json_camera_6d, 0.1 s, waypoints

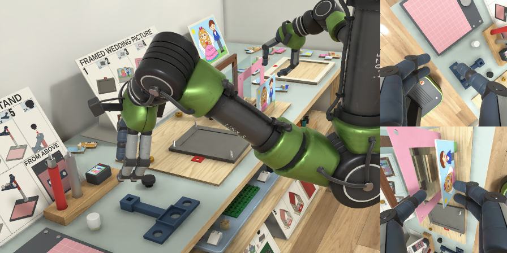R 268 -186 1493, -30 74 60, 81 53 -24, 42, tips 0 -36 145, 12 23 146, -12 23 146. L -114 64 831, -26 84 48, -32 -54 78, 42, tips 0 30 146, 12 -29 147, -12 -29 147. Base. Camera 684, -8 -90 -44
{"right": {"position": [0.268, -0.186, 1.493], "rotation": [0.499, -0.414, 0.761, 0.812, 0.531, -0.244], "gripper": 0.042, "thumb": [0.000, -0.036, 0.145], "index": [0.012, 0.023, 0.146], "middle": [-0.012, 0.023, 0.146]}, "left": {"position": [-0.114, 0.064, 0.831], "rotation": [-0.911, -0.056, -0.408, -0.316, -0.542, 0.779], "gripper": 0.042, "thumb": [0.000, 0.030, 0.146], "index": [0.012, -0.029, 0.147], "middle": [-0.012, -0.029, 0.147]}, "base": [0.000, 0.000, 0.000]}

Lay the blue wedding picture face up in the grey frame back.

{"right": {"position": [0.269, -0.186, 1.493], "rotation": [0.497, -0.419, 0.760, 0.814, 0.528, -0.241], "gripper": 0.027, "thumb": [0.000, -0.039, 0.145], "index": [0.012, 0.002, 0.138], "middle": [-0.012, 0.002, 0.138]}, "left": {"position": [-0.114, 0.064, 0.831], "rotation": [-0.911, -0.056, -0.408, -0.316, -0.542, 0.779], "gripper": 0.043, "thumb": [0.000, 0.031, 0.146], "index": [0.012, -0.029, 0.147], "middle": [-0.012, -0.029, 0.147]}, "base": [0.000, 0.000, 0.001]}
